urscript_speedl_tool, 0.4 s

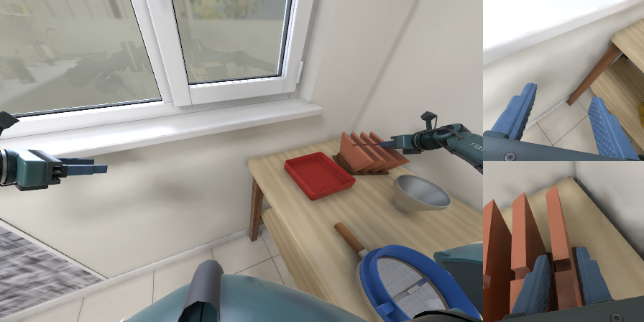R 611 382 562, -2 64 77, 100 -1 3, 29. L -374 272 304, 42 59 69, 88 -9 -46, 56. Base. Head -10 40. Camera 499, 0 64 77, 100 0 0

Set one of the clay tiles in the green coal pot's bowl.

speedl(in_tool([0.000, 0.000, 0.000, 0.00, 0.00, 0.00]), a=5) # right
rq_move(255) # right
speedl(in_tool([0.000, 0.000, 0.000, 0.00, 0.00, 0.00]), a=5) # left
rq_move(125) # left
set_base([0.000, 0.000, 0.000])
set_head([0.00, 0.00])
